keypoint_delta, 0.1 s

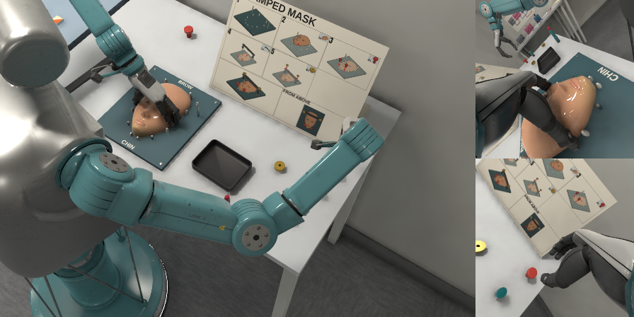R 274 1041 688, 0 100 0, 27 0 96, 44, tips 15 17 124, 24 76 125, 6 76 125. L -201 1126 858, 4 100 -2, -84 4 54, 96, tips 15 20 120, 21 -105 124, 5 -108 125. Base. Camera 1154, 1 84 54, 100 -2 0

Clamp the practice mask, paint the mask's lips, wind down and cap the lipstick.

R500500500t500500500i500500500m500500500 L500505500t499491502i499510503m500506501 B500500500
